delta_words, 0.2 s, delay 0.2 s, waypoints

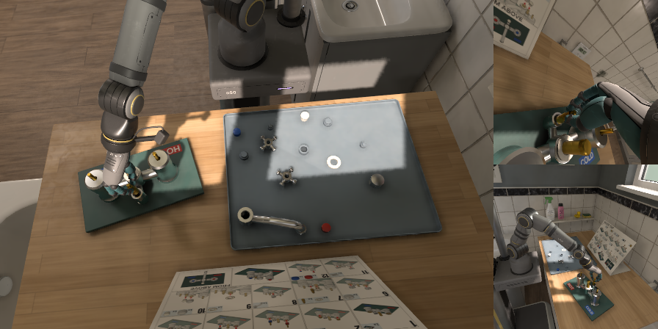R -285 653 249, 0 100 0, -48 0 -87, 5, tips 13 30 104, 21 47 106, 5 48 105. Base. Camera 1600, -3 91 41, 100 3 0

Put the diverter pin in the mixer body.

R right 1 down 15 near 1 tipaway 0 close 5t501508497i499496499m500497498 B500500500
